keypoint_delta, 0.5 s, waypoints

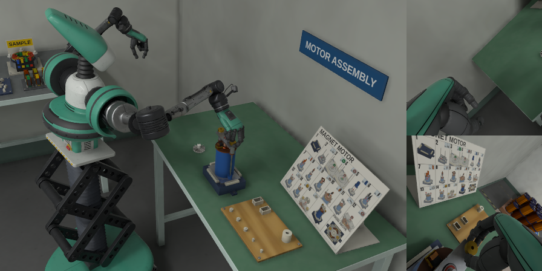R 148 929 1400, -1 100 0, 71 0 -71, 18, tips 14 28 124, 24 61 125, 7 61 125, -10 40 60, -21 40 54. L -277 823 1970, -1 100 0, -97 -1 -26, 8, tips 15 -31 124, 15 -63 126, 7 -44 74, -10 -40 66, -22 -39 59. Base. Camera 1161, 2 54 84, 100 -3 0

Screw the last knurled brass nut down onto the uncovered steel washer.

R501500494530500496470500503t503516495i498495499m499494498r500501497l500501497 L499499500507501501498500498t500500500i500501499m500500500r500500500l501501499 B500500500
